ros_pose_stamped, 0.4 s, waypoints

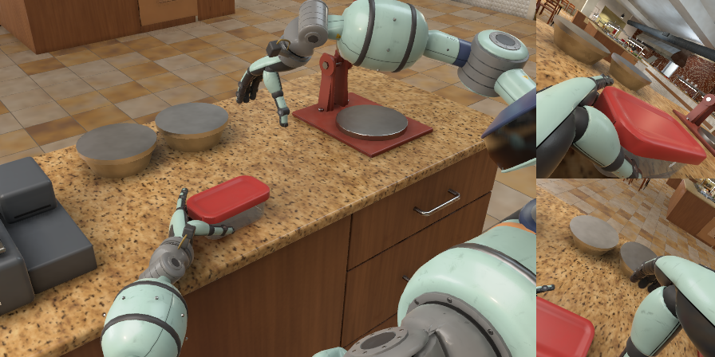R 676 -68 231, 0 11 -99, 100 0 0, 96, tips 15 -22 117, 21 116 118, 4 117 119, -13 117 116. L 666 55 31, 8 -95 -29, -99 -5 -11, 94, tips 9 -10 127, 26 -142 99, 2 -95 126, -15 -91 124. Camera -137 524 700, 68 -51 -53, -60 -80 -1
right_pose: {position: {x: 0.6758, y: -0.0685, z: 0.2311}, orientation: {x: -0.705, y: -0.707, z: -0.036, w: 0.039}}
right_gripper: {position: 0.0960}
right_thumb: {thumb_x: 0.0152, thumb_y: -0.0219, thumb_z: 0.1175}
right_index: {index_x: 0.0210, index_y: 0.1161, index_z: 0.1182}
right_middle: {middle_x: 0.0039, middle_y: 0.1166, middle_z: 0.1192}
right_ring: {ring_x: -0.0126, ring_y: 0.1165, ring_z: 0.1159}
left_pose: {position: {x: 0.6661, y: 0.0548, z: 0.0315}, orientation: {x: 0.559, y: -0.576, z: 0.461, w: 0.378}}
left_gripper: {position: 0.0939}
left_thumb: {thumb_x: 0.0088, thumb_y: -0.0097, thumb_z: 0.1269}
left_index: {index_x: 0.0261, index_y: -0.1419, index_z: 0.0991}
left_middle: {middle_x: 0.0020, middle_y: -0.0953, middle_z: 0.1258}
left_ring: {ring_x: -0.0153, ring_y: -0.0914, ring_z: 0.1238}

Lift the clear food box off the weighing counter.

right_pose: {position: {x: 0.6755, y: -0.0155, z: 0.2133}, orientation: {x: -0.705, y: -0.707, z: -0.036, w: 0.039}}
right_thumb: {thumb_x: 0.0151, thumb_y: -0.0222, thumb_z: 0.1174}
right_index: {index_x: 0.0209, index_y: 0.1154, index_z: 0.1177}
right_middle: {middle_x: 0.0039, middle_y: 0.1160, middle_z: 0.1189}
left_pose: {position: {x: 0.6670, y: 0.0551, z: 0.0765}, orientation: {x: 0.560, y: -0.576, z: 0.460, w: 0.378}}
left_gripper: {position: 0.0793}
left_thumb: {thumb_x: 0.0036, thumb_y: -0.0411, thumb_z: 0.1233}
left_index: {index_x: 0.0261, index_y: -0.1417, index_z: 0.0992}
left_middle: {middle_x: 0.0039, middle_y: -0.0777, middle_z: 0.1249}
left_ring: {ring_x: -0.0134, ring_y: -0.0734, ring_z: 0.1230}
